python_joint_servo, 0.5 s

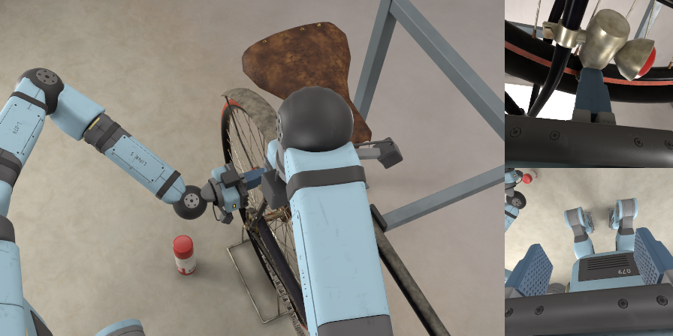R joints 125 9 -83 75 -58 109 -106, 510 23 1147, 0 0 -100, 0 -100 0, 94. L joints 66 63 -99 113 -38 -59 -63, 632 356 685, 100 0 0, 0 100 1, 0. Torso joints 21. Camera 299 -262 1751, 25 50 -83, 91 -42 3
right.servo_j([2.184, 0.160, -1.451, 1.316, -1.011, 1.903, -1.853])
right.gripper.move(0.094)
left.servo_j([1.149, 1.094, -1.728, 1.972, -0.666, -1.029, -1.107])
left.gripper.move(0.000)
torso.move(0.021)

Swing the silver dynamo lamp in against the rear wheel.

right.servo_j([2.185, 0.160, -1.451, 1.316, -1.010, 1.903, -1.852])
left.servo_j([1.140, 1.103, -1.716, 1.989, -0.664, -1.034, -1.076])
left.gripper.move(0.015)
